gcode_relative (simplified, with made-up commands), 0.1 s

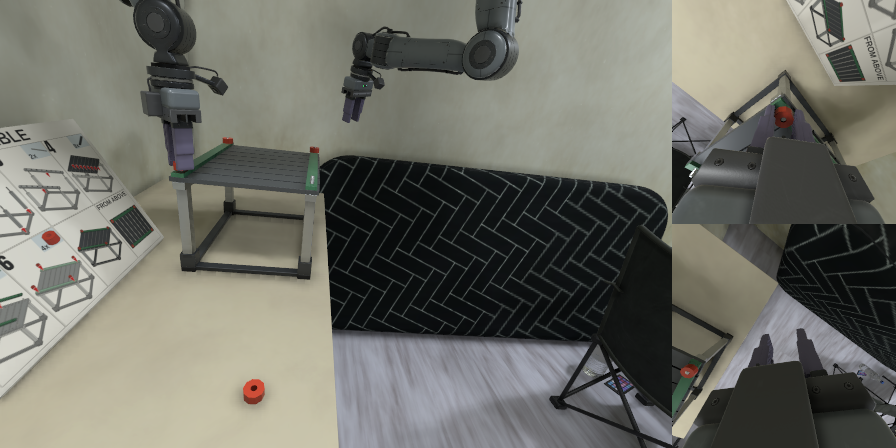R 374 -313 303, 20 -10 -98, -1 -100 10, 36. L 277 291 231, 0 -1 -100, 100 -7 0, 27. Base. Camera -288 524 381, 57 -71 -40, -74 -66 12

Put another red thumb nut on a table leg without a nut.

T2 G91 G1 X0.0 Y0.0 Z0.0 A0.0 B0.0 C0.0 S38.9
